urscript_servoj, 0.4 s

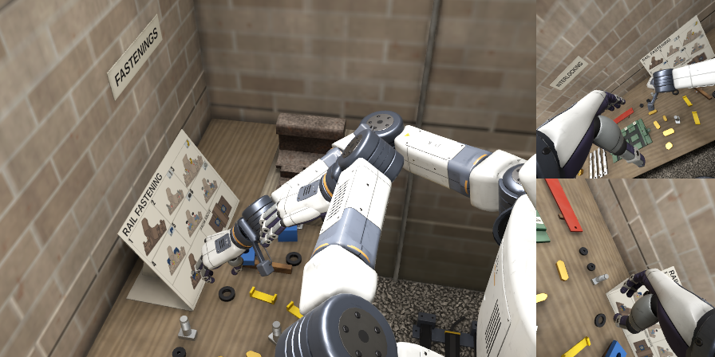R joints 78 40 -92 89 48 -55 33, 663 -187 204, 10 -24 -97, 90 43 -1, 40, tips 15 19 124, 24 74 125, 6 75 125, -10 41 66, -21 39 60. L joints 126 10 -91 105 -92 89 -85, 446 -68 503, 0 0 -100, -100 0 0, 96, tips 15 12 123, 21 -106 124, 4 -106 125, -13 -107 122, -28 -104 102. Torso joints 811. Base. Camera 310 578 1223, 21 -72 -66, -97 -24 -6
servoj([1.3643, 0.6955, -1.6056, 1.5562, 0.8456, -0.9567, 0.5743]) # right
rq_move(148) # right
set_thumb([0.015, 0.019, 0.124]) # right
set_index([0.024, 0.074, 0.125]) # right
set_middle([0.006, 0.075, 0.125]) # right
set_ring([-0.010, 0.041, 0.066]) # right
set_little([-0.021, 0.039, 0.060]) # right
servoj([2.1909, 0.1819, -1.5882, 1.8412, -1.6014, 1.5574, -1.4820]) # left
rq_move(0) # left
set_thumb([0.015, 0.012, 0.123]) # left
set_index([0.021, -0.106, 0.124]) # left
set_middle([0.004, -0.106, 0.125]) # left
set_ring([-0.013, -0.107, 0.122]) # left
set_little([-0.028, -0.104, 0.102]) # left
set_torso([0.811])
set_base([0.000, 0.000, 0.0000])

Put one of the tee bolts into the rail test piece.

servoj([1.2782, 0.4214, -1.6262, 1.1113, 0.8494, -0.7566, 0.4040]) # right
rq_move(149) # right
set_index([0.024, 0.073, 0.125]) # right
set_middle([0.006, 0.074, 0.125]) # right
set_ring([-0.010, 0.041, 0.065]) # right
servoj([2.1916, 0.1823, -1.5869, 1.8415, -1.6003, 1.5576, -1.4816]) # left
